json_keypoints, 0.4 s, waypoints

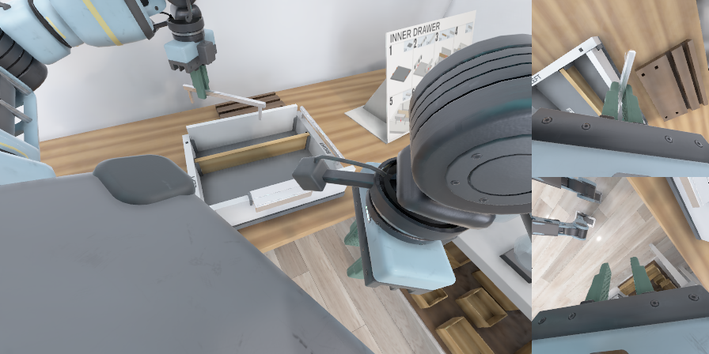R 329 18 170, 0 0 -100, 84 54 0, 32. L 449 490 175, 1 1 -100, 95 32 1, 8. Base. Head 41 52. Camera 183 50 447, 47 41 -78, 66 -75 0
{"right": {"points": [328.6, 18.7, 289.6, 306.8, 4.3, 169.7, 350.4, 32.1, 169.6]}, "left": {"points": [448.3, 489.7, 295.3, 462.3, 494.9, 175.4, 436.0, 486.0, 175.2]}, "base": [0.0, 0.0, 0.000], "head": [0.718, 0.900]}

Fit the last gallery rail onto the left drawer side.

{"right": {"points": [328.6, 18.6, 289.6, 306.9, 4.2, 169.7, 350.5, 32.1, 169.6]}, "left": {"points": [355.5, 457.6, 279.5, 365.6, 456.9, 159.5, 345.9, 460.3, 159.5]}, "base": [0.2, 0.0, 0.000]}
